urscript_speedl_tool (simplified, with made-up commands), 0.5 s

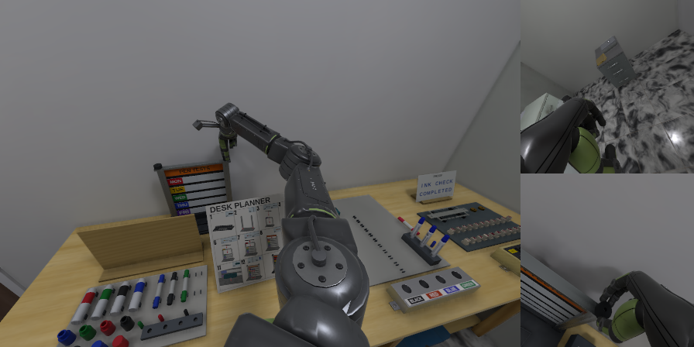R -145 353 719, 2 100 0, -27 0 96, 21, tips 14 30 124, 24 66 125, 6 66 125, -10 40 58, -21 40 52. L -684 329 -408, 3 100 1, 90 -4 43, 19, tips 17 -23 106, 17 -71 108, 6 -44 74, -10 -40 66, -21 -39 60. Base. Head -66 31. Camera 681, 0 52 85, 100 0 0

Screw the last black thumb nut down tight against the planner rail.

right: speedl(in_tool([0.001, 0.004, 0.000, 0.00, 0.00, 1.67]), a=5)
right: rq_move(238)
right: set_thumb([-0.001, -0.005, 0.004])
right: set_index([0.000, 0.005, 0.001])
right: set_middle([0.001, 0.002, 0.003])
right: set_ring([-0.002, 0.001, -0.001])
right: set_little([-0.001, 0.002, -0.002])
left: speedl(in_tool([0.001, -0.001, 0.001, 0.00, 0.00, 0.00]), a=5)
left: rq_move(203)
left: set_thumb([0.000, 0.000, 0.000])
left: set_index([0.000, 0.000, 0.000])
left: set_middle([0.000, 0.000, 0.000])
left: set_ring([0.000, 0.000, 0.000])
left: set_little([0.000, 0.000, 0.000])
set_base([0.000, 0.000, 0.000])
set_head([0.00, 0.00])
